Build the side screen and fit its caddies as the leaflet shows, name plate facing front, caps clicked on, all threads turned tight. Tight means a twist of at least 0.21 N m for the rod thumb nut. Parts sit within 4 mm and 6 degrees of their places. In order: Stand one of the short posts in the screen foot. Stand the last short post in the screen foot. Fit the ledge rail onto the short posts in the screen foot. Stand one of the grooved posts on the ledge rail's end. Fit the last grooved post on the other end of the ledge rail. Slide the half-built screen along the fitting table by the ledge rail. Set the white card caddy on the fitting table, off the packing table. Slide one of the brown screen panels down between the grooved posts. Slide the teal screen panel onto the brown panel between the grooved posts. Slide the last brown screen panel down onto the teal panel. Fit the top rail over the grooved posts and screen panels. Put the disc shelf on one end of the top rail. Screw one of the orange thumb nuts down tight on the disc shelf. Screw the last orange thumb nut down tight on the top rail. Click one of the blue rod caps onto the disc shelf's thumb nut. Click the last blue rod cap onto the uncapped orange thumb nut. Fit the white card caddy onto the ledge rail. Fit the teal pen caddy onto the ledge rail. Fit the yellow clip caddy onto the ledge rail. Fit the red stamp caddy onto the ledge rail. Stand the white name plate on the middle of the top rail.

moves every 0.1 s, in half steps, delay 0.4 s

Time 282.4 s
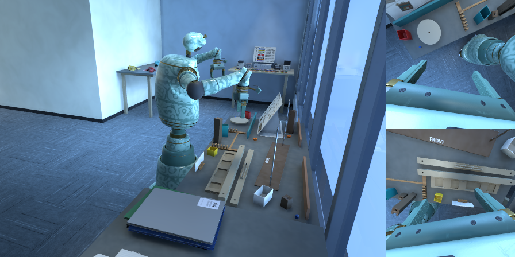C520 R570606597501600500502500400110e506566565 L556591788511598483416500445110e498561841

B492451504
B492449504
B491448504
B491446505
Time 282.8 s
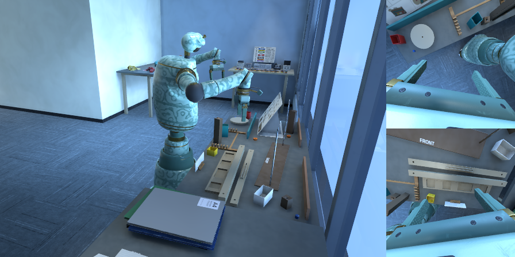C520 R569606582500600500503500400110e505566548 L553591773511598483417500444110e494561824

B491446505
B491446505
B491447504
B492449504
